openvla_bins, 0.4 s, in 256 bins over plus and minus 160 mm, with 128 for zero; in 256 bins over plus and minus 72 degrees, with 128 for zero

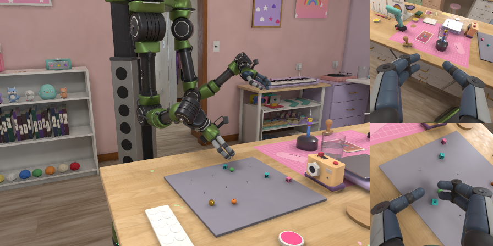R 173 121 1053, 65 73 -18, -24 -3 -97, 23, tips 0 -20 130, 12 19 130, -12 19 131. L 398 -184 1464, 58 65 -49, -75 19 -63, 44, tips 0 31 145, 12 -30 146, -12 -30 146. Base. Camera 467, -2 -96 -28

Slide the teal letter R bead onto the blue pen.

122 131 125 128 127 127 46 128 128 128 128 128 128 128 128 128 128 128 128 128 128 128 89 128 128 128 128 128 128 128 128 128 128 128 128
